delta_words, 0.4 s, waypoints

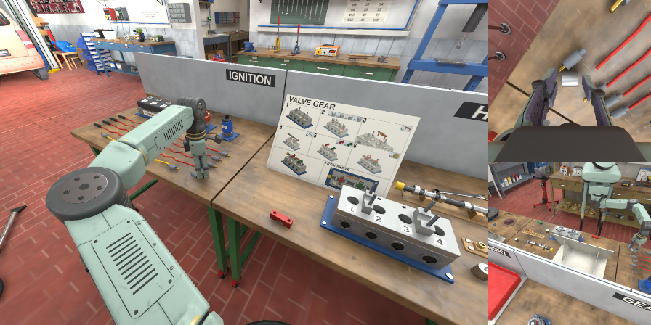R -160 468 556, 0 100 0, -22 0 98, 45. Base. Head 18 38. Camera 504, 0 62 79, 100 0 0

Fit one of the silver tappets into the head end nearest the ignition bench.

R right 1 close 40 B500500500
